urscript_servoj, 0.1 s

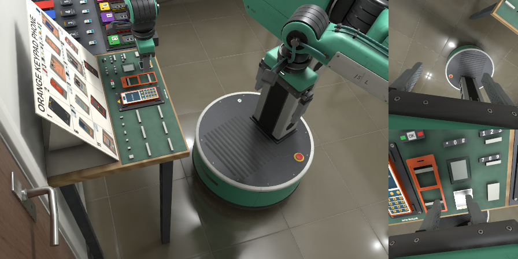R joints 86 49 -100 121 -100 80 -86, 472 -197 38, 0 -1 -100, -35 -94 1, 45. L joints 106 65 -85 133 108 -99 70, 398 269 252, 0 0 -100, 0 -100 0, 110. Torso joints 584. Base. Camera 928 568 893, -40 -43 -81, -79 61 7
servoj([1.4927, 0.8534, -1.7519, 2.1152, -1.7456, 1.3981, -1.5036]) # right
rq_move(150) # right
servoj([1.8442, 1.1320, -1.4793, 2.3176, 1.8886, -1.7355, 1.2179]) # left
rq_move(0) # left
set_torso([0.584])
set_base([0.000, 0.000, 0.0000])

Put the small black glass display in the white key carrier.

servoj([1.4688, 0.9061, -1.7671, 2.1521, -1.7837, 1.3751, -1.5126]) # right
servoj([1.8434, 1.1315, -1.4800, 2.3160, 1.8872, -1.7357, 1.2166]) # left
